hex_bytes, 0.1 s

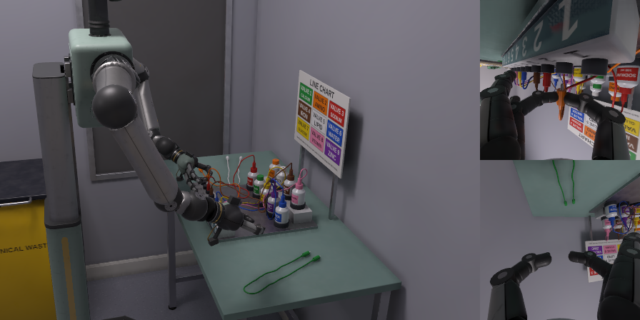R 73 765 1350, 75 47 46, -53 1 85, 24, tips 0 -22 129, 23 99 132, 0 20 131, -23 102 129. L -100 894 1932, 78 37 -50, 54 0 84, 6, tips 0 15 128, 23 -76 146, 0 -9 132, -23 -76 146. Base. Camera 993, 1 39 92, 100 -3 0

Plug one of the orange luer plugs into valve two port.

800800800800800800CFA8008008008008008008008008008008008007FA80C80B800800800FFF800800800800800800800800800800800800800800800
